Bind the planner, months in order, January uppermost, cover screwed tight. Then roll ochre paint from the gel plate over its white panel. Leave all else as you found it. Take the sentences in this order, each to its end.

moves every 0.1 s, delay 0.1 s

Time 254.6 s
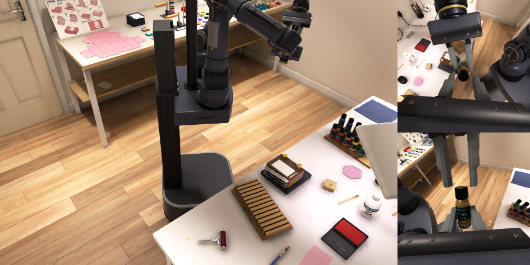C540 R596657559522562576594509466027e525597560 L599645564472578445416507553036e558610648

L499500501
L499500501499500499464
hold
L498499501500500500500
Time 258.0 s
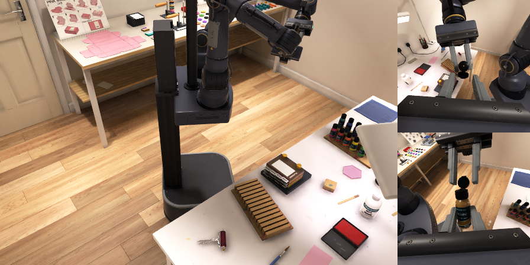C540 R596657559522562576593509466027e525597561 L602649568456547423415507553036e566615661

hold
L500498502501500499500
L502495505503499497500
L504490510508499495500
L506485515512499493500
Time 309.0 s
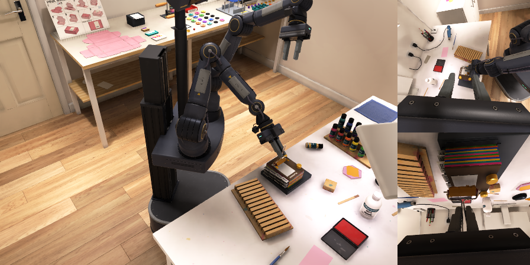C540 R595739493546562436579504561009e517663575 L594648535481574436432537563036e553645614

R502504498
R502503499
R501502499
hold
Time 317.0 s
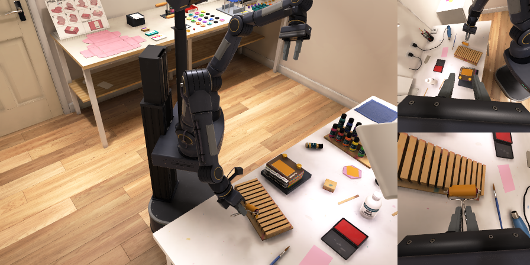C540 R545754429557582492547460422009e504645483 L594648534481574436432537563036e553645614

R456516478522519489500
R458517475522519489500
R465517476520517490500
R471516477517514491500
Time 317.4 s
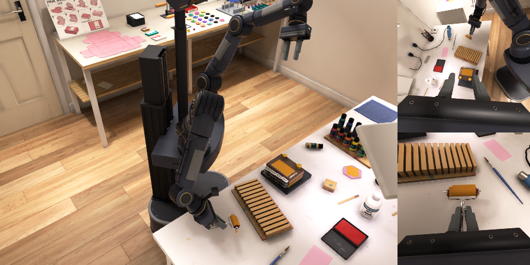C540 R527761420567574499519482403009e513658464 L594648534481574436432537563036e553645614

R482511484512510494500
R490506491507506497500
hold
R499500500
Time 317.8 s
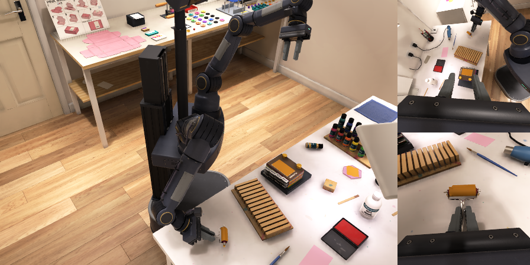C540 R518766412574567502503500400009e511671452 L594648534481574436432537563036e553645614

hold
hold
R499499501500500499500
hold
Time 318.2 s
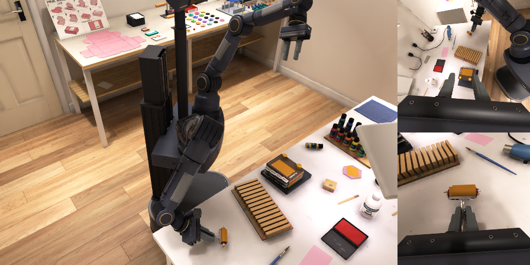C540 R518767412574567502502500400009e511671452 L594648534481574436432537563036e553645614

hold
R500500501
R500502501
R500506502
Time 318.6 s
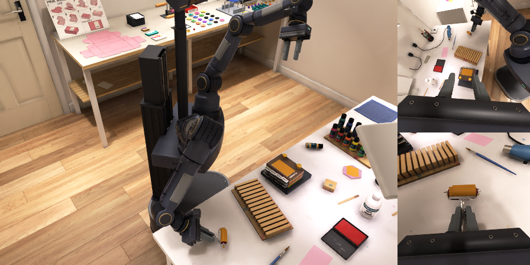C540 R518767412575567502502501400009e511671451 L594648534481574436432537563036e553645614

R499509502
R499511502
R499509501499501499500
R499505501
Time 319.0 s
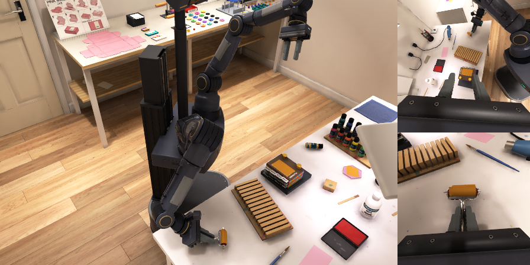C540 R518770412574567502502501400009e511674450 L594648534481574436432537563036e553645614

R499502502500500500523
R500500501
hold
hold
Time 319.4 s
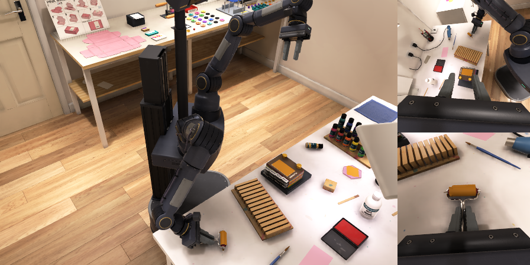C540 R518772412575567501502500400009e511675449 L594648534481574436432537563036e553645614

hold
hold
R499498501
R499496501
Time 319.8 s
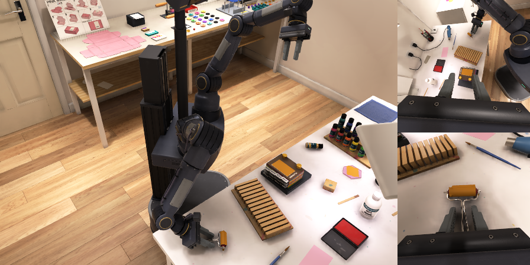C540 R518772412575566501502500400032e511675449 L594648534481574436432537563036e553645614

R498489501
R496478501e500487509
R494467501e498480514
R493457501e495475520
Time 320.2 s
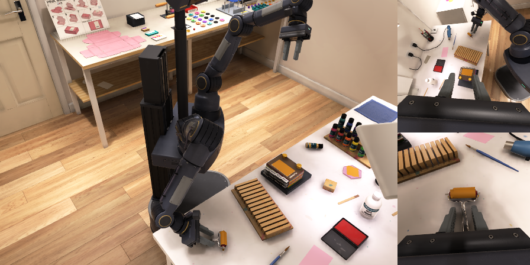C540 R518768412575566502502500400032e511672451 L594648534481574436432537563036e553645614

R493456501e493474521
R494460501e493478519
R495469501e495484515
R497482501
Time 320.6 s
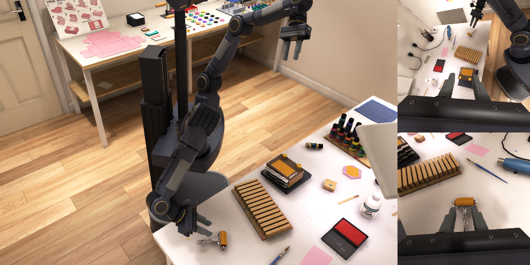C540 R515751412575567501502500400032e508662459 L594648534481574436432537563036e553645614

R498491501
R499496501
hold
hold
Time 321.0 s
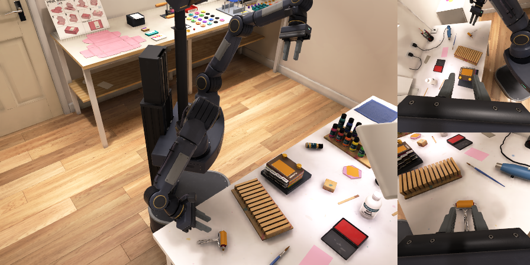C540 R514746412575567502502500400032e508660461 L594648534481574436432537563036e553645614

hold
hold
hold
R500499502
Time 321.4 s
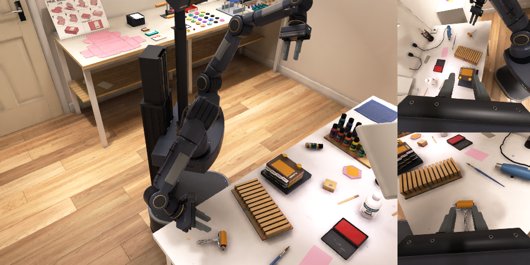C540 R514746412575566501502500400032e508660461 L594648534481574436432537563036e553645614

hold
R500499502
hold
hold
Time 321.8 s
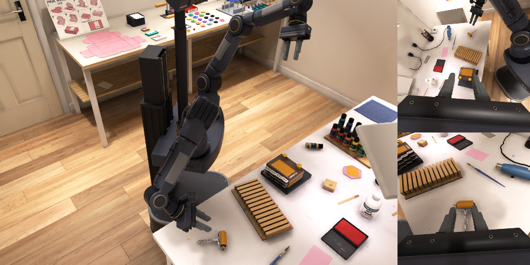C540 R515746413575566502502500400032e508660462 L594648534481574436432537563036e553645614

hold
hold
hold
hold
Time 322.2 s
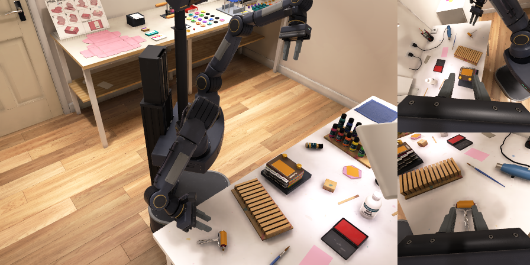C540 R515746413575566502502500400032e508659462 L594648534481574436432537563036e553645614

hold
hold
hold
hold
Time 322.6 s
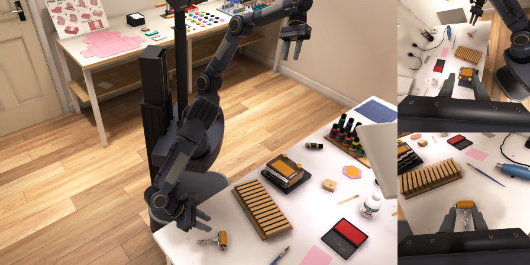C540 R515746413575566501502500400032e508659462 L594648534481574436432537563036e553645614

hold
hold
hold
hold
